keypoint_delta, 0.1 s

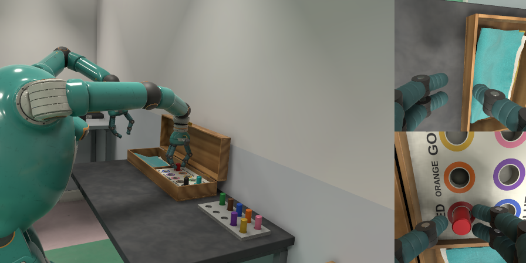R -53 441 1478, -1 100 1, -88 0 -48, 27, tips 0 -23 145, 12 22 146, -12 22 147. L -316 346 1607, 22 97 12, 85 -25 46, 26, tips 0 22 145, 12 -21 146, -12 -21 147. Base. Camera 508, 1 19 98, 100 -6 0

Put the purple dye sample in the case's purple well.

R500497500504501502496501498t500499500i500501500m500500500 L500500500504499502497502498t500500500i500499501m500500500 B500500500
